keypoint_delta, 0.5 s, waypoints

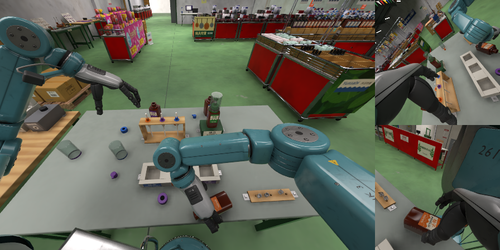R 72 447 107, 38 91 15, 30 3 -95, 76, tips 15 1 124, 24 92 126, 7 92 125. L -227 250 338, 0 100 -1, -92 0 -39, 96, tips 15 12 123, 24 -105 124, 6 -106 125. Base. Head 12 45. Camera 1341, 0 70 71, 100 0 0

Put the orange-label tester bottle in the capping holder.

R500562496498502496507497509t500500500i500500500m500499500 L500500500i500500500m500500500 B500500500
